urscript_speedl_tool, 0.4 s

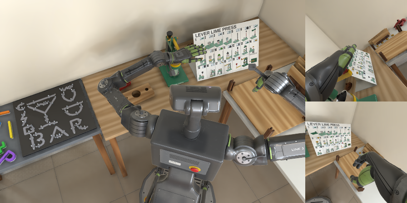R 440 947 709, -20 97 16, 61 -1 79, 30, tips 15 24 124, 24 70 125, 7 69 125, -10 41 66, -22 39 60. L 177 1072 961, 46 86 23, -79 51 -34, 30, tips 55 -104 75, 27 -143 97, 4 -153 102, -18 -145 98, -40 -123 85. Base. Camera 1309, -2 83 56, 100 3 0

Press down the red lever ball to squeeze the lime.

speedl(in_tool([0.000, 0.000, 0.000, 0.00, 0.00, 0.00]), a=5) # right
rq_move(176) # right
set_thumb([0.000, 0.000, 0.000]) # right
set_index([0.000, 0.000, 0.000]) # right
set_middle([0.000, 0.000, 0.000]) # right
set_ring([0.000, 0.000, 0.000]) # right
set_little([0.000, 0.000, 0.000]) # right
speedl(in_tool([0.000, 0.000, 0.000, 0.00, 0.00, 0.00]), a=5) # left
rq_move(176) # left
set_thumb([0.000, 0.000, 0.000]) # left
set_index([0.000, 0.000, 0.000]) # left
set_middle([0.000, 0.000, 0.000]) # left
set_ring([0.000, 0.000, 0.000]) # left
set_little([0.000, 0.000, 0.000]) # left
set_base([0.000, 0.000, 0.000])
